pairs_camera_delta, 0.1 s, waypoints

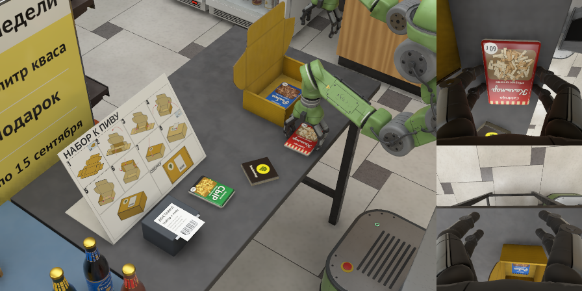R 374 -441 2123, -7 68 73, 80 47 -36, 101, tips 18 -59 147, 18 59 147, -18 58 147, -18 -58 147. L 280 -26 1863, 0 72 70, 84 38 -39, 85, tips 18 52 147, 18 -49 147, -18 -49 147, -18 51 147. Base. Camera 1298, 0 -71 -70

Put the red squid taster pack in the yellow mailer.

R: position x=+0 y=+1 z=+0 grip=+1 thumb thumb_x=+0 thumb_y=+0 thumb_z=+0 index index_x=+0 index_y=+0 index_z=+0 middle middle_x=+0 middle_y=+1 middle_z=+0 ring ring_x=+0 ring_y=-1 ring_z=+0 | L: position x=+0 y=+0 z=+0 rotation rx=+0.3 ry=+0.2 rz=-0.1 grip=-15 thumb thumb_x=+0 thumb_y=-14 thumb_z=+0 index index_x=+0 index_y=+22 index_z=-1 middle middle_x=+0 middle_y=+22 middle_z=-1 ring ring_x=+0 ring_y=-22 ring_z=-1 | base forward=+0 left=+1 turn_left=+0.0
